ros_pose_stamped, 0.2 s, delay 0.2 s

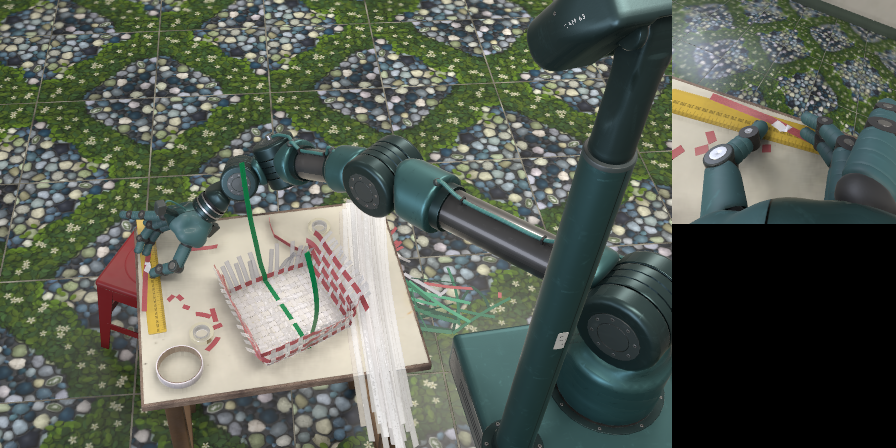R 545 684 24, -15 77 -62, 94 30 14, 40, tips 0 -30 144, 35 101 131, 12 28 147, -12 28 146, -35 102 130. Camera -636 563 1339, 67 -14 -73, -18 -98 2
pose: {position: {x: 0.5446, y: 0.6844, z: 0.0237}, orientation: {x: -0.507, y: -0.745, z: -0.303, w: 0.310}}
gripper: {position: 0.0401}
thumb: {thumb_x: 0.0000, thumb_y: -0.0299, thumb_z: 0.1442}
index: {index_x: 0.0345, index_y: 0.1011, index_z: 0.1306}
middle: {middle_x: 0.0115, middle_y: 0.0285, middle_z: 0.1468}
ring: {ring_x: -0.0115, ring_y: 0.0284, ring_z: 0.1464}
little: {little_x: -0.0345, little_y: 0.1022, little_z: 0.1296}

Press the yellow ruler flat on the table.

pose: {position: {x: 0.5442, y: 0.6828, z: 0.0226}, orientation: {x: -0.522, y: -0.733, z: -0.327, w: 0.287}}
gripper: {position: 0.0420}
thumb: {thumb_x: 0.0000, thumb_y: -0.0319, thumb_z: 0.1452}
index: {index_x: 0.0345, index_y: 0.1030, index_z: 0.1292}
middle: {middle_x: 0.0115, middle_y: 0.0289, middle_z: 0.1467}
ring: {ring_x: -0.0115, ring_y: 0.0282, ring_z: 0.1464}
little: {little_x: -0.0345, little_y: 0.1025, little_z: 0.1295}
